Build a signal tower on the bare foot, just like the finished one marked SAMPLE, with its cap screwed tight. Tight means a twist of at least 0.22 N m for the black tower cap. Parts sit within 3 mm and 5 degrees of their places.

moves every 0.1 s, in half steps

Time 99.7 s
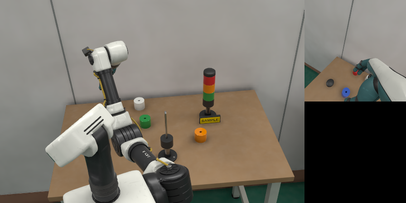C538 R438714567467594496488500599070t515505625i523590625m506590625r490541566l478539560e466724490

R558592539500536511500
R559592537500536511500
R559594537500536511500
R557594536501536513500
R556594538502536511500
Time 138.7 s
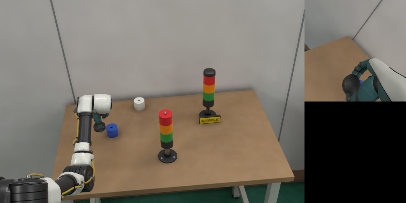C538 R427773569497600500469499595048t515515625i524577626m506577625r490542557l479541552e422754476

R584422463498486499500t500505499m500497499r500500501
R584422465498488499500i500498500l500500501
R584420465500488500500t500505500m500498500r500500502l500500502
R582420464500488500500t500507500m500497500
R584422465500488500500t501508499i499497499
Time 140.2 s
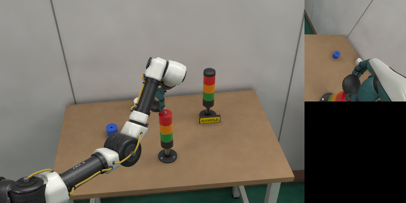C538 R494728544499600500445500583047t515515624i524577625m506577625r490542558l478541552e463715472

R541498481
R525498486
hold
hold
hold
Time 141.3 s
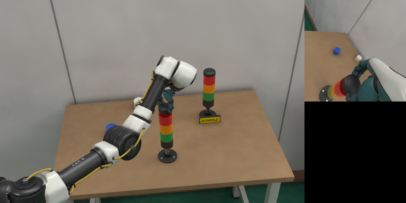C538 R500729542500600499443501582047t515515624i524577625m506577625r490543557l478541552e463709473

R495514496
R498512495
R498508495500514500500
R498502495500536500500
R498498495500560500500
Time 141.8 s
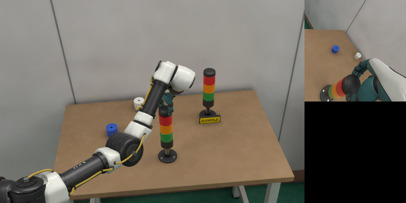C538 R500733542500600499452501588047t515515624i524577625m506577625r490543557l478541552e466716469

R498498495500578500500
R497498497500592500500
R497498497500602500500
R497498497500610500500
R497498497500618500500t502508500i500495500m500494499
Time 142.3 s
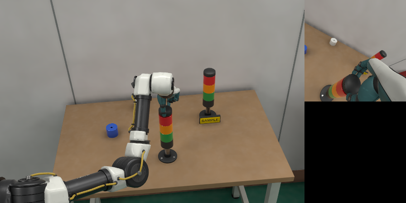C538 R500733542499600499528501596047t514515624i524578625m506578625r490543557l478541552e467731461

R497498497500620500500
R499498497500620500500l500501499
R498498495498622499500t501507499
R498498495498620499500t501505499i499498499m500497499l501500500
R495498496498612499500t500504500i499498500r500499501l501499502
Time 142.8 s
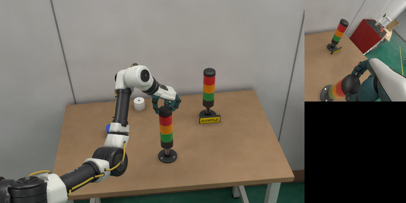C538 R500733542499600502597501525047t516514624i524577625m506577625r490543557l478542552e448733478

R495498496497604501500r500499502
R495498496497592501500t500508499r500499502l500499502
R495498496498580499500t501511499i500496500m499496500r499500500l500500501
R495496496499554497500r500501499l500501499
R495496496498526499500t500508499r500501498
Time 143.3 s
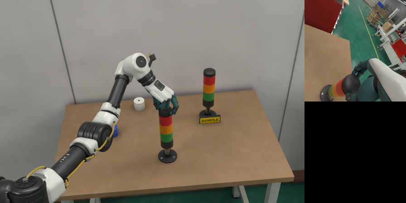C538 R500733542500600501589501454047t516515624i524577626m506577625r490542559l478541554e439715489

Rt500506499i499497499m500496499
R498498495500500500500t500505499r500499500l500499500
Rt500504499i499498499m500497499r500499502l501499501
Rt500504500l501499502
Ri500498500l500500501
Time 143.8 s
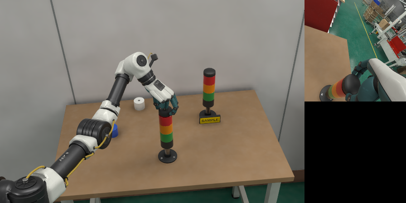C538 R500733542500600501587501451048t516514624i524577625m506577625r490541559l479540554e439713489

R496498499500496500500t500501500i500499500m500499500r500500499l500500499
R496500499498490499500t500499500i500501500m500501500
R496500499498474499500t500496500i500503500m500503500
R498500499500456500500t500494500i500506500m500507500
R498498499500434500500t499493500i500509500m500510500r500500502l500500502
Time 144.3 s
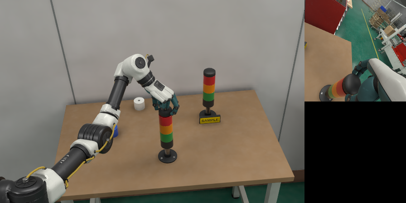C538 R500733542500600500594500466055t516511624i524581625m506580625r490541558l478540553e440719487

R499496497500420500500t499496500i500506500m500507500r500499504
R500496496500406500500m500503500l500499505
R498494495502394501500
R497494497502388501500t500501500r500500502l501499504
R497494497500386500500r500500502
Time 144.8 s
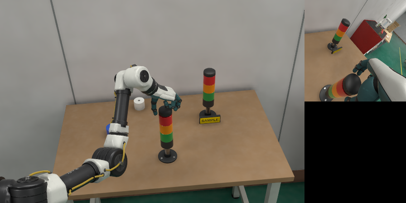C538 R500734542500600500589500545065t515507624i524587625m506587625r490540563l478539558e452735474

R499496497500384500500r500500502
R497496497502386501500t500502500i499498500m500499500r500500503l500500501
R497494497501388503500t500505500i499495500m500495500r500500502
R497494497501390503500t500505500i500495500
R498494499503400503500t500505500i500495500m500495500
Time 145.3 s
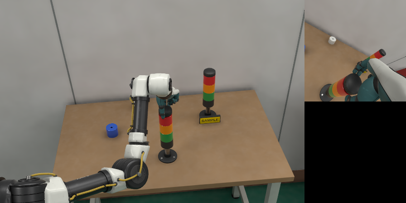C538 R500734541501600498512501599057t515511624i523583625m506583625r490540566l479539560e469730459

R498494499503416503500t500504500i500495500m500495500
Rt500504500i500495500m500495500
R499496497502512501500t500504500i500495500m500495500
R500496496500562500500t500499500i500495500m501500500
R500496496500592500500t500503500i500499500m500499500
